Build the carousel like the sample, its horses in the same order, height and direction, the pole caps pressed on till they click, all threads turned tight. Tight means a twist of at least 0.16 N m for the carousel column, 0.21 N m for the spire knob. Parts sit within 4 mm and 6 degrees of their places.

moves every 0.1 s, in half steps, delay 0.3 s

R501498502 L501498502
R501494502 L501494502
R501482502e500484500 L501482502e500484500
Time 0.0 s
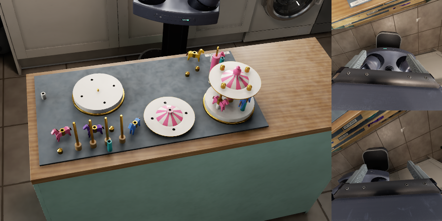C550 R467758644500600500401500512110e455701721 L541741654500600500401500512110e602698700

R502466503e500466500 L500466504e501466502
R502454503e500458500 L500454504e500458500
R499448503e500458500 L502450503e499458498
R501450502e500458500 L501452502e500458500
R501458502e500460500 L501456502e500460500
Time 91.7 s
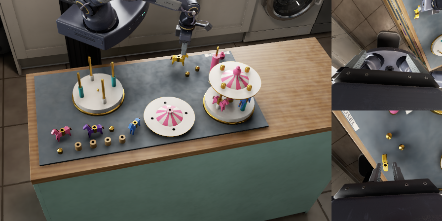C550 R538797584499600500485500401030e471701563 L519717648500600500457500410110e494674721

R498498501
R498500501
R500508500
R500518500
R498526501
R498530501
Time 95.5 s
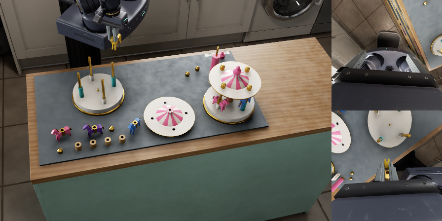C550 R461762555501600500410500544011e414675612 L518717648500600500457500410110e494674721

R440500478498540501500
R463502485498524501500
R484508493501510502500
R495516499
R499524503500500500500
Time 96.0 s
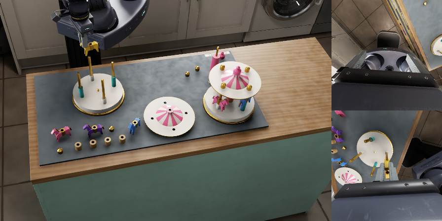C550 R436761546501600500450500586011e418674617 L518717648500600500457500410110e494674721

R499526503
R499516503
R501506502
hold
hold
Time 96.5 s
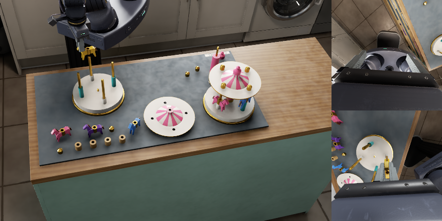C550 R434766545500600500454500589011e419674614 L518717648500600500457500410110e494674721

hold
R498500501
R500504500
R500506500
R500506500
R499506503
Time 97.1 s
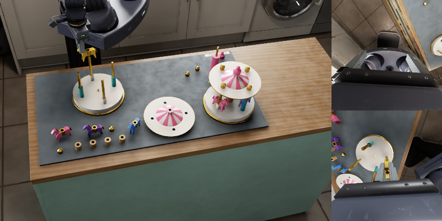C550 R434767545500600500454500589011e419674613 L518717648500600500457500410110e494674721

R499506503
R499508503
R498508501
R498508501
R499506503
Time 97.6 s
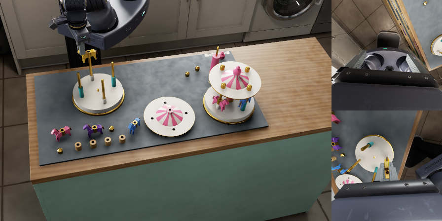C550 R434769545500600500454500589011e419674612 L518717648500600500457500410110e494674721

hold
hold
hold
R500512500
R500526500
R499538503
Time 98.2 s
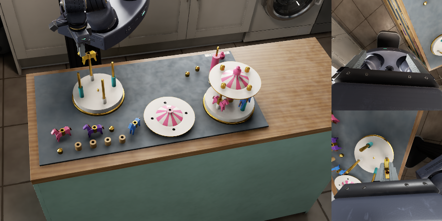C550 R434771545500600500454500589011e420674611 L518717648500600500457500410110e494674721

R499546503
R499550503
R499548503
R498542501
R498536501
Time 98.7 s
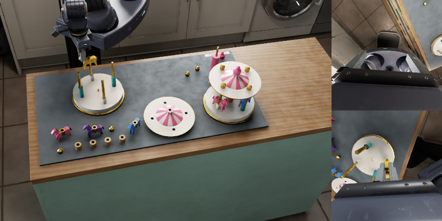C550 R434779545500600500454500589011e420674606 L518717648500600500457500410110e494674721

R499534503
R499534503
R501528502
R500520500499500498515
hold
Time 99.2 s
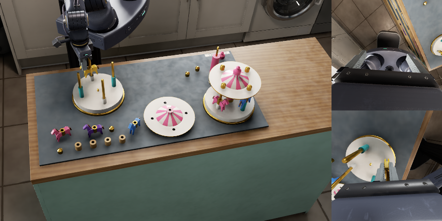C550 R434791545500600500454500589011e422675597 L518717648500600500457500410110e494674721

hold
R499498503
hold
hold
R499488503
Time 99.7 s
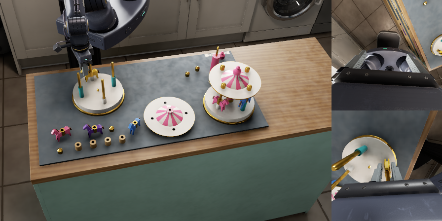C550 R434796545501600500454500589026e423676593 L518717648500600500457500410110e494674721

R499472503
R499446503
R500428500500500500504
R501422495
R501430486
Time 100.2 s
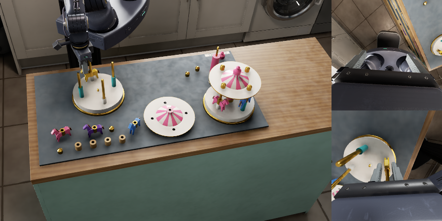C550 R434792545501600500454500589026e423676595 L518717648500600500457500410110e494674721

R504448465501502502500
R508472441501504502500
R512490416500504500500
R515496397500504500500
R516500392500504500500
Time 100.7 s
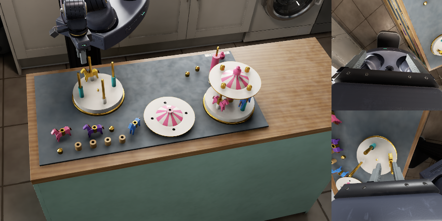C550 R435774539500600500454500589030e420674605 L518717649500600500457500410110e494674721

R516502392497504499500
R516510392497504499500
R516522392498504501500
R515546395498504501500
R514568400498504501500e520574403
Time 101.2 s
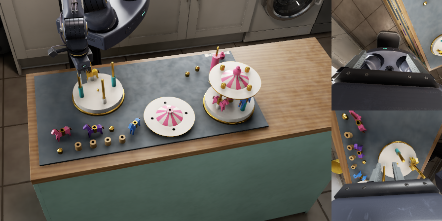C550 R439774510500600500458500591030e426680582 L518717648500600500457500410110e494674721

R510580417498504501500
R506574440497504499500
R502554466
R501534486
R501514497
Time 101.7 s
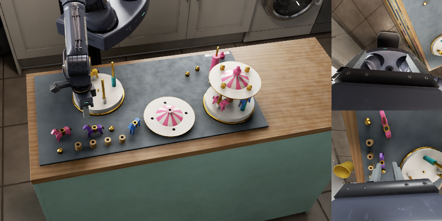C550 R443790484499600501461499592030e432697556 L518717648500600500457500410110e494674721

hold
hold
hold
R499506503500504500500
R500518504500506500500
R500526504500504500500
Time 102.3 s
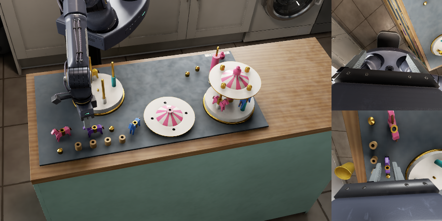C550 R444797480500600500462500593030e434704550 L518717648500600500457500410110e494674721

R500530504500504500500
R499524503
R499516503
hold
hold
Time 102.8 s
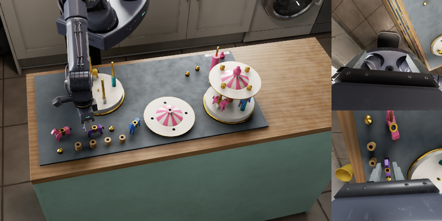C550 R444803481500600500466500594030e434706549 L518717648500600500457500410110e494674721

R499498503
R499498503499500498470
hold
hold
hold
hold
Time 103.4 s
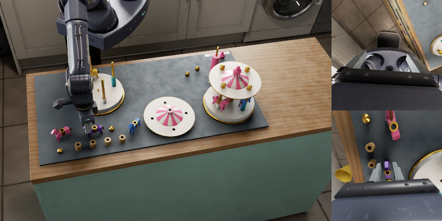C550 R444805481500600500466500594030e434707548 L518717648500600500457500410110e494674721

hold
hold
hold
R499486503
R499470503
R499442503
